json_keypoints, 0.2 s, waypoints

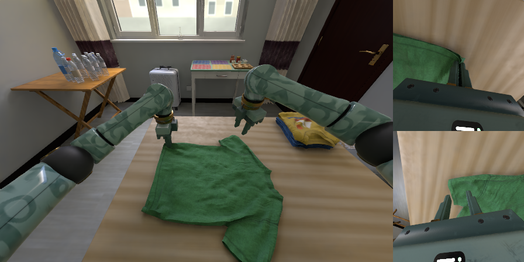R 664 -183 95, 19 1 -98, -87 -46 -17, 36. L 638 117 33, 0 0 -100, 100 1 0, 4. Base. Head 0 39. Camera 237 0 425, 78 0 -63, 0 -100 0
{"right": {"points": [641.1, -183.9, 213.0, 688.0, -170.2, 99.9, 639.1, -195.9, 90.3]}, "left": {"points": [637.9, 117.0, 153.0, 649.7, 116.9, 33.0, 626.1, 116.7, 33.0]}, "base": [0.0, 0.0, 0.000], "head": [-0.001, 0.680]}

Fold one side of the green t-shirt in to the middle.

{"right": {"points": [654.2, -179.5, 203.4, 695.7, -166.4, 88.2, 646.0, -191.3, 81.1]}, "left": {"points": [638.1, 117.2, 153.1, 650.0, 116.9, 33.2, 626.3, 116.8, 33.1]}, "base": [0.0, 0.1, 0.000]}
